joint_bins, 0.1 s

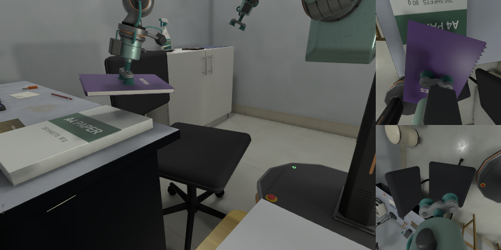R joints 151 6 54 119 31 -16 82, 457 15 950, 36 24 -90, -75 -50 -43, 40. L joints 159 41 -29 104 21 -17 12, 423 639 821, 19 21 -96, 93 -36 11, 0. Torso joints 513. Camera -80 968 926, 62 -69 -37, -76 -65 -3

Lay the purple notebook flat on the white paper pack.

128 128 128 128 128 128 128 255 120 134 129 110 130 118 133 0 128
